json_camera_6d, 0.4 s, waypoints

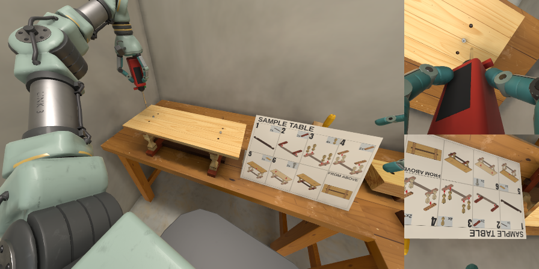R 454 39 300, -19 47 86, -83 -55 12, 142, tips 0 -82 147, 71 41 146, -71 41 147. L -273 -239 572, 1 76 65, -81 39 -45, 40, tips 0 24 145, 24 -16 146, -27 -17 146. Base. Head 32 40. Camera 576, 0 -76 -65
{"right": {"position": [0.454, 0.039, 0.300], "rotation": [-0.527, 0.691, -0.495, -0.829, -0.547, 0.119], "gripper": 0.142, "thumb": [0.000, -0.082, 0.147], "index": [0.071, 0.041, 0.146], "middle": [-0.071, 0.041, 0.147]}, "left": {"position": [-0.273, -0.239, 0.572], "rotation": [0.592, 0.523, -0.614, -0.806, 0.389, -0.446], "gripper": 0.040, "thumb": [0.000, 0.024, 0.145], "index": [0.024, -0.016, 0.146], "middle": [-0.027, -0.017, 0.146]}, "base": [0.000, 0.000, 0.000], "head": [0.557, 0.701]}

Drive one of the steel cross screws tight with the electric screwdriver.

{"right": {"position": [0.455, 0.039, 0.301], "rotation": [-0.528, 0.689, -0.496, -0.828, -0.548, 0.118], "gripper": 0.142, "thumb": [0.000, -0.082, 0.147], "index": [0.071, 0.041, 0.146], "middle": [-0.071, 0.041, 0.147]}, "left": {"position": [-0.253, -0.216, 0.593], "rotation": [0.584, 0.525, -0.619, -0.812, 0.383, -0.442], "gripper": 0.026, "thumb": [0.001, 0.001, 0.134], "index": [-0.009, 0.000, 0.127], "middle": [0.008, 0.000, 0.127]}, "base": [0.000, 0.000, 0.000], "head": [0.557, 0.701]}
